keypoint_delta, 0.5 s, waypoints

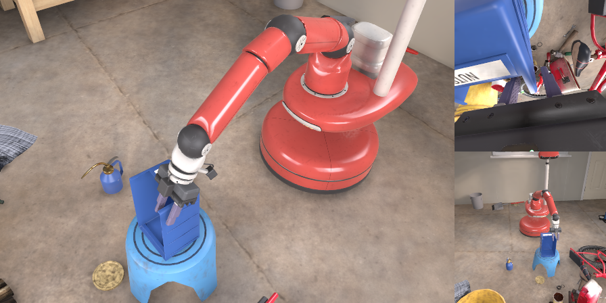R -131 840 572, -34 90 -28, 64 1 -77, 40. Camera 1252, 2 73 69, 100 -3 0

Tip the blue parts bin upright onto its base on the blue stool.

R493520494501500495496499502
